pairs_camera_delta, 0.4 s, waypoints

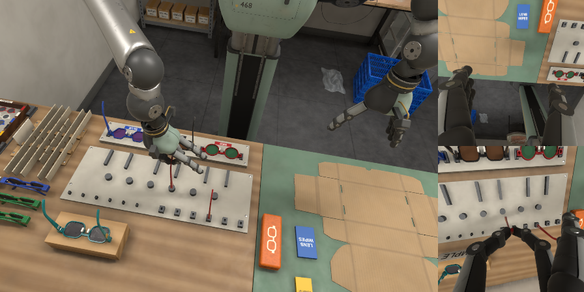R -136 41 766, 8 56 82, 98 9 -16, 0, tips 0 -8 144, 23 90 139, 0 7 146, -23 89 139. L 362 -38 683, -8 61 79, -98 -17 4, 126, tips 0 76 145, 23 -74 147, 0 -74 147, -23 -74 147. Base. Camera 815, 8 -61 -79

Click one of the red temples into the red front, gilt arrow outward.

R: position x=+44 y=-66 z=+55 rotation rx=+0.3 ry=+0.1 rz=-0.1 thumb thumb_x=+0 thumb_y=+24 thumb_z=-15 index index_x=+0 index_y=-9 index_z=+4 middle middle_x=+0 middle_y=-38 middle_z=-28 ring ring_x=+0 ring_y=-10 ring_z=+6 | L: position x=+0 y=+1 z=+0 | base forward=+0 left=+0 turn_left=+0.0
